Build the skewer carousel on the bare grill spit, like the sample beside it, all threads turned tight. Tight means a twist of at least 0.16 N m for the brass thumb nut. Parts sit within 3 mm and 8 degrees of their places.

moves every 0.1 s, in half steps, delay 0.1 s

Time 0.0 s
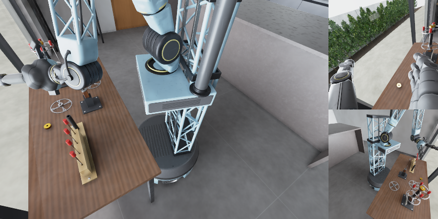C549 R377580359406526521531543585152t500408676i530590678m500590678r470590678e461456383

hold
Ri500503499r500503499
Ri500513494r500513494
Ri500520490r500520490
Ri500528483r500528483
Ri500521485r500521485
Ri500511491r500511491
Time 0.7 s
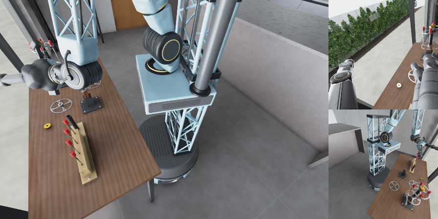C549 R377580359406526521531543585152t500407676i530619662m500590678r470619662e461456383

Ri500505496r500505496
hold
hold
Ri500505496r500505496 B495500500
Ri500504496r500504496 B483500500
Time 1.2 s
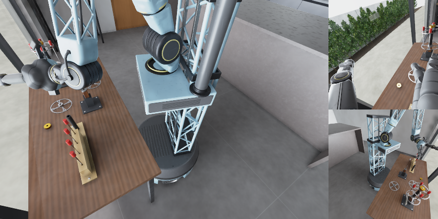C549 R377580359406526521531543585152t500407676i530622659m500590678r470622659e462456384

B467500500
Ri500501499r500501499 B453500499
B444500499
B442500499
B447500500
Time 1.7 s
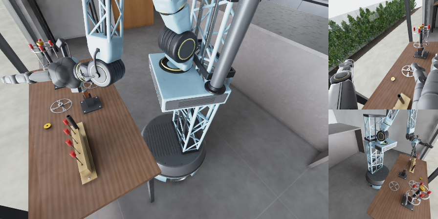C549 R399580364406525522531543585152t500407676i530625657m500590678r470625657e484456389

B458500500
B474500500
hold
hold
hold
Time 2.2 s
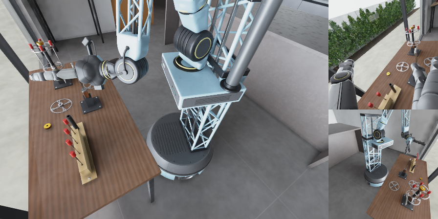C549 R411580367406526521531543585152t500407676i530624657m500590678r470624657e495456391

hold
R499498524496510501500t500501500m500499500
R491500549490520500500t500504500m500496500
R490498563487524501500t500508500m500493500
R492496566487526501500t500510500m500491500
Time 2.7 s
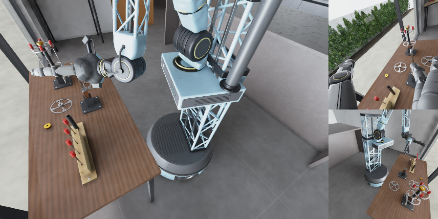C549 R410579375408526530539547579150t500412676i530624657m500586679r470624657e496455393

R494500576483532503500t500510499m500490499
R492504592477540503500t500509499m500490499
R496510605472546504500t500507500m500490500
R497512608468548505500t500506500m500490500
R499518608466550507500t500506500m500489500
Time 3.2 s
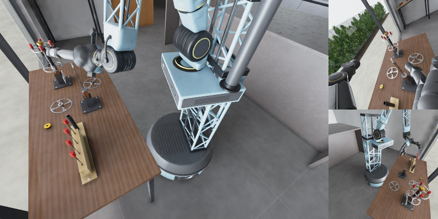C549 R408581396420532551558561554124t500424676i530624657m500571678r470624657e495454397

R501524609461552508500t500507500m500488500
R502532607459554512500t500508500m500489500
R502538603454556515500t500508500m500489500
R501546600451558518500t500508500m500489500
R498550594448558522500t500509499m500488500
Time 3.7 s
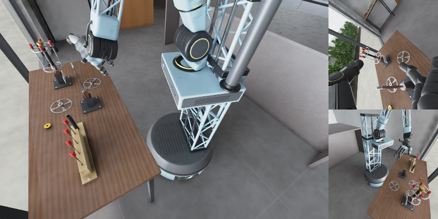C549 R409590425447550569562578491094t500435676i530624657m500552678r470624657e492454405

R496552587450556524500t500509499m500488500
R493554578449556526500t500510500m500488500
R491558572449556528500t500510500m500488500
R486560565449556530500t500509500m500495500
R485560560449554530500t500510500m500495500
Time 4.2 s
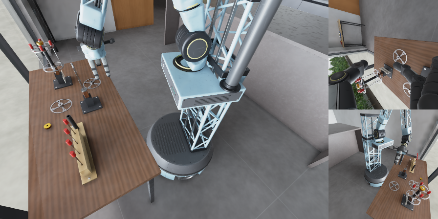C549 R407604443465568564528573438066t500447676i530624657m500536678r470624657e486455412

R484558556449554530500t500511500m500496500
R483556552451556530500t500512500
R480556545451556530500t500512500
R479554540451556528500t500502500m500494499
R482552537449556528500t500510498i500495504m500482495r500495504e471516551
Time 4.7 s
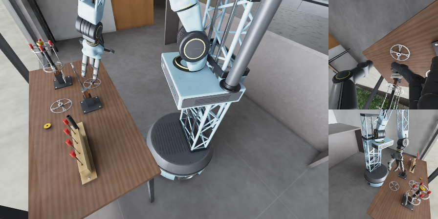C549 R402619456472585546473539412047t500462676i530624657m500532678r470624657e478459421

R480550535449556528500t500502500i500500499m500501500r500500499e470518553
R483550531449558526500t500503500i500501499m500502501r500501499
R482546525450558522500t500501501m500510503
R484542519453556521500m500505501
R486534515457548517500
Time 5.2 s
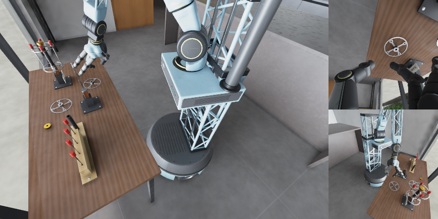C549 R397632464469593519424488436041t500466676i530625657m500530678r470625657e469465436

R490526510465538513500
R490520506469532510500
R493520505472532508500
R494518501472530506500
R493516503472528506500
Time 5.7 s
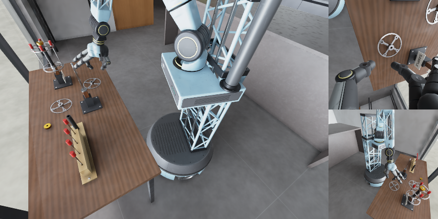C549 R394638465465594504411468468042t500466676i530625657m500532678r470625657e469470456

R493514505472530506500
R494516501472530506500
R493516496470532506500
R492518498468534505500
R492518500466536505500
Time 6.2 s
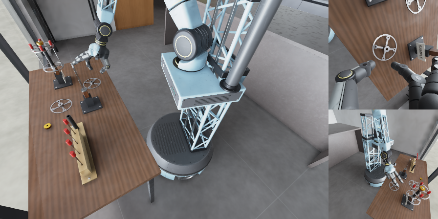C549 R392641465460591491408460504042t500466676i530625657m500532678r470625657e473477477

R491518496463540502500
R489518494458546503500
R485518493453552502500
R484520488449556499500
R485518486447556497500
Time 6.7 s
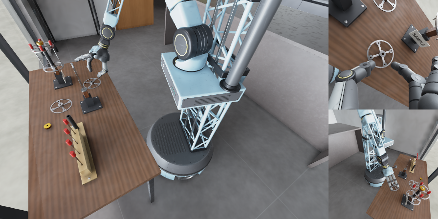C549 R388646464452584476421470554042t500466676i530625657m500532678r470625657e480491501

R487518485452550496500
R487516485458544495500
R488514487464538496500
R492510490476526497500
R497504495488512499500
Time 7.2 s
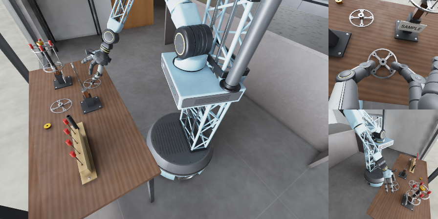C549 R385649461445577468447498585042t500466676i530625657m500532678r470625657e485505516

hold
hold
R500500500
hold
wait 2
R493512496
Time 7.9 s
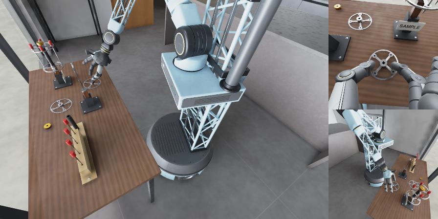C549 R385649460444576467448499585042t500466676i530625657m500532678r470625657e486506517

R485526493
R482542490
R486546491
R493540494
R497528497
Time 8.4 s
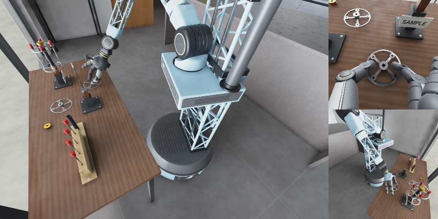C549 R381659459444576467448499585042t500466676i530625657m500532678r470625657e478513517

R500514498
hold
Rt500499500
hold
hold
Rt500503500m500496500
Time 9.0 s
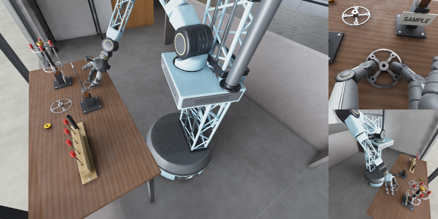C549 R381660458444576466448499585042t500467675i530625657m500532678r470625657e478515518

Rt500504501m500495500
Rm500495500
Rt500504500m500495500
R500506502t500505500m500495500
Rt500506500m500495500
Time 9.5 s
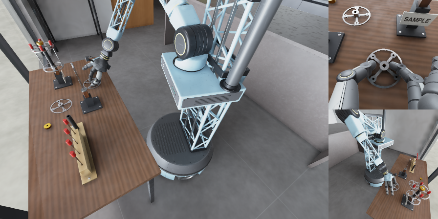C549 R382660458445576466448500585033t500469676i530625657m500525678r470625657e478515518

Rm500501500
Rt500506500m500502500
Rt500507499m500502500
Rt500507499
Rt500507499
Rt500507499
Rt500507499
hold
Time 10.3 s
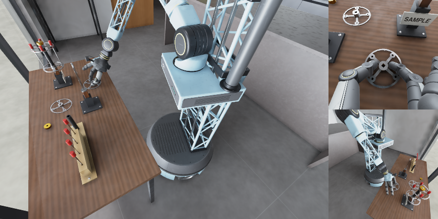C549 R382660458445576466448500585028t500474676i530625657m500525678r470625657e478515518

Rt500507500
hold
Rt500507499
Rt500508499
Rt500508499
Rt500504499
Rt500508497i500498502m500489497r500498502
Rt500517493i500493506m500475491r500493506
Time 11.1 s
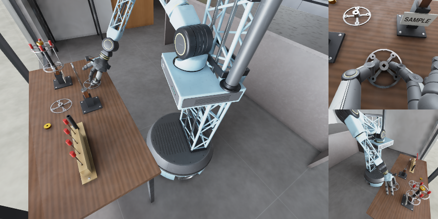C549 R382659458445576466448500585025t500477677i530624657m500525678r470624657e478515518

Rt500526488i500493506m500463482r500493506
Rt500527487i500492506m500463481r500492506
R500498502i500492506r500492506
R500486502t500526488i500492506r500492506
R500468498i500492505m500463481r500492506
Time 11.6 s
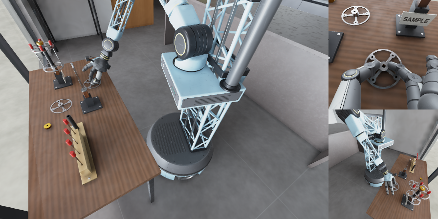C549 R381659459444576467448498585019t500480675i530614666m500522677r470618662e477514517

R500452498t500524490i500492505m500466484r500492505
R500448500t500518493i500492505m500473489r500492505
R500452502t500513496i500492505m500481493r500492505
R500466500t500516494i500492504m500477491r500492505
R500482500500500500500t500519492m500473488r500492505
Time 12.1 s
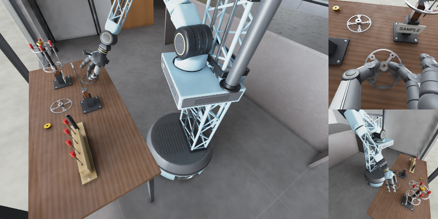C549 R381648459444576467448499585019t500479676i530602673m500522678r470606671e482506515

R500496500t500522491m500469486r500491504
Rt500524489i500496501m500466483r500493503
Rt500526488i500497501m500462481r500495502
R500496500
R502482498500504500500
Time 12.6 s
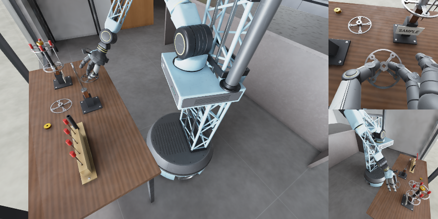C549 R381647458444576467448499585019t500480675i530595676m500522678r470595676e483504514

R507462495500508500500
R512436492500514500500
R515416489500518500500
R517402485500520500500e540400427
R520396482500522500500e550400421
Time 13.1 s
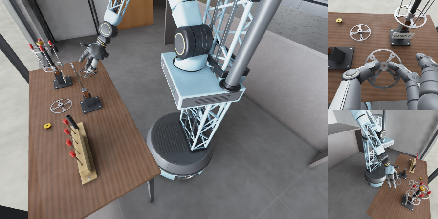C549 R384631456441576474459499591019t500480675i530594676m500522678r470595676e490486502

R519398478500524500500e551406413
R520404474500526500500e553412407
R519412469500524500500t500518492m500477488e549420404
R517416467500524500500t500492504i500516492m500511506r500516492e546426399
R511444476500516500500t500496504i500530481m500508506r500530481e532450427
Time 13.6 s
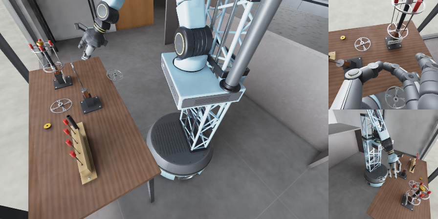C549 R389607450437576488480499598000t500489673i530598675m500508673r470598675e503464478

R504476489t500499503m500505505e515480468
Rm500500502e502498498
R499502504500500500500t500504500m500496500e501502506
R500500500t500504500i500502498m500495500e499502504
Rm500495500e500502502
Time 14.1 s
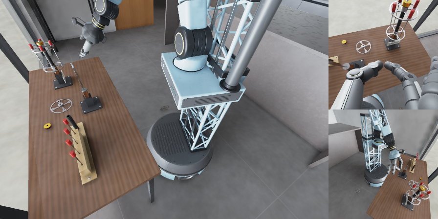C549 R390604449436577490483498599000t500489676i530624657m500511678r470624657e505461474

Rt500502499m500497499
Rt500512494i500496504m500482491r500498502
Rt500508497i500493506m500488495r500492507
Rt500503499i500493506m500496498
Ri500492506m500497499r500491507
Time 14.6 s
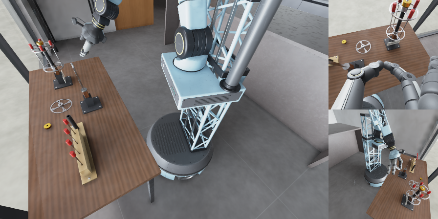C549 R390604449436576490483498598000t500490676i530619662m500509678r470619662e505461474

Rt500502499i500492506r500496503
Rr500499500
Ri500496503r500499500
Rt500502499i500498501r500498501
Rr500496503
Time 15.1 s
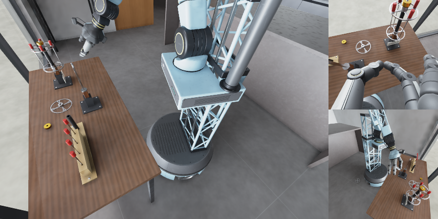C549 R390604449436576490483498598000t500490676i530611668m500510678r470613666e505461474

Rr500497502
Rt500502499
Rm500497499 B496500495
B489500487
B481500477
R503498503 B474501467
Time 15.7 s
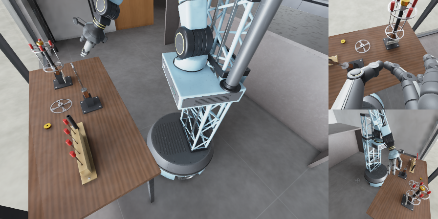C549 R393604453436577492485498599000t500490676i530610668m500510678r470610668e510461476

B467501458
B460502451
R502498500 B454502445
R502498502 B448503437
R502500502 B444504431
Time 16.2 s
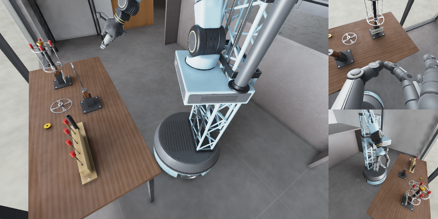C549 R419604481436577502501498600000t500490676i530610668m500510678r470610668e540461485

B440504426
B437504424
B434505421
B432505417
R502498500500502500500 B432505418
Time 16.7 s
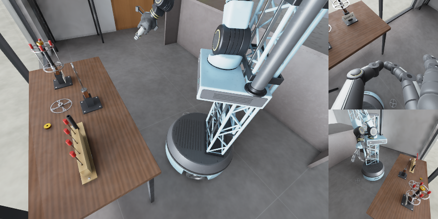C549 R470604517439577520528498596000t500490676i530610668m500510678r470610668e590462488

Rt500501499 B433505420
B434505420
B436505423
Rt500502499 B439505427
B444504432
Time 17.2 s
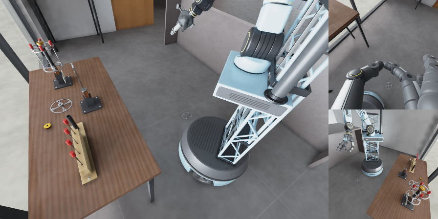C549 R533604538447577536555498584000t500489675i530610668m500510678r470610668e638461477

B448504438
B454503444
R498500500 B459503452
B466502461
R496502499 B473502469
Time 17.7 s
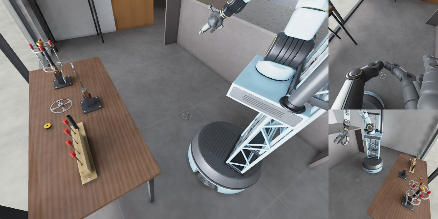C549 R581604542455576546571498571000t500489675i530610668m500510678r470610668e669461461

B481501478
B489501486
R496500499500498500500
hold
hold
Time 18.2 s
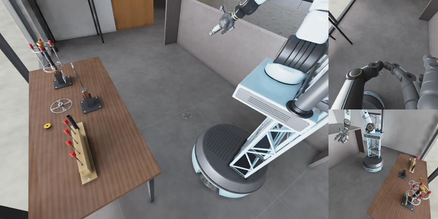C549 R593604540457576548574498568000t500489675i530610668m500510678r470610668e676462457

hold
hold
hold
Rm500496498
hold
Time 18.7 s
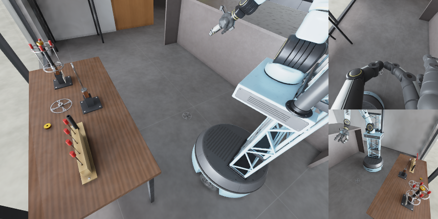C549 R593604540458576549574498567000t500489675i530610668m500510678r470610668e676462457

Rt500503499
Rm500497499
B500500500
R500502500t500502499
R500508500e500508500
R500516500e500516500
R500524500e500524498
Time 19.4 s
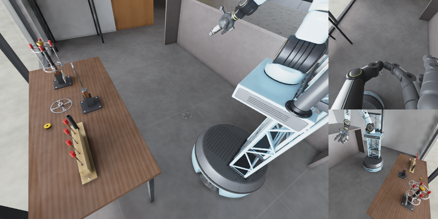C549 R593605540458576549574498567000t500490675i530610668m500510678r470610668e676463457

R500530500e500532498
R500538500e500540498
R500544500e500544500
R500550500e501548506
R500554500e502550511
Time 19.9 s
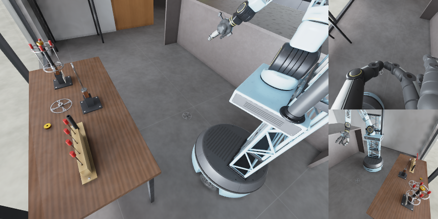C549 R593616540458576549574498567000t500490675i530610668m500510678r470610668e676473458

R500552500e502548509
R500546500e500544502
R500542498e498542498
R500542500e500544498
R500544500e500544500
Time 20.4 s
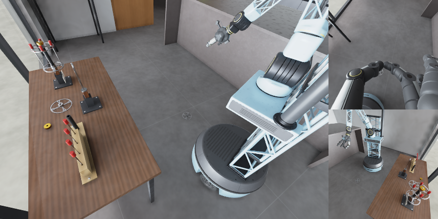C549 R593627540458576549574498567000t500490675i530610668m500510678r470610668e677483459

R500544500e498544498
R500544500e498544498
R500546500e500546500
R500544500e500544500
R500542500m500497499e500542498
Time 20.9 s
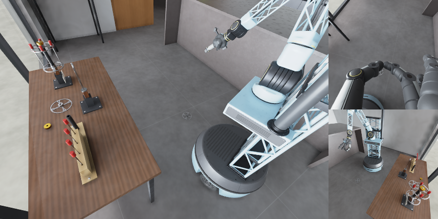C549 R593639541458576549574498567000t500490675i530610668m500510678r470610668e677496459

R500544500e500544500
R500544500e500544500
R500544500e500544498
R500544498e500544498
R500546500e500546498
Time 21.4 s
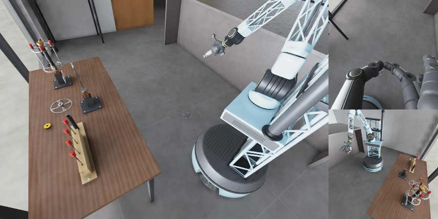C549 R593651540458576549574498567000t500490675i530610668m500510678r470610668e677508459

R500546500e500546500
R500542500e498544498
R500544500e500544500
R500544500e498544498
R500548500e500546502
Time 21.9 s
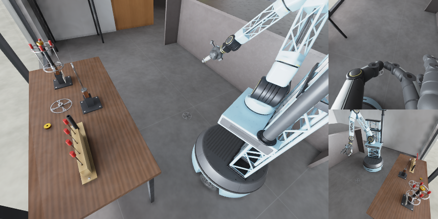C549 R593661540458576549574498567000t500490675i530610668m500510678r470610668e677517459

R500544500e500544500
R500542500e500542500
R500542500e500542498
R500544500e500544500
R500546500e500544500
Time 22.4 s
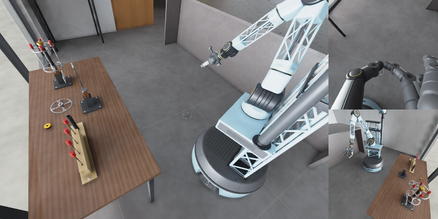C549 R593672540458576549574498567000t500490675i530610668m500510678r470610668e677528459

R500544500e500544500
R500544500e500544500
R500542500e500542498
R500544500e498544498
R500540500e499542494
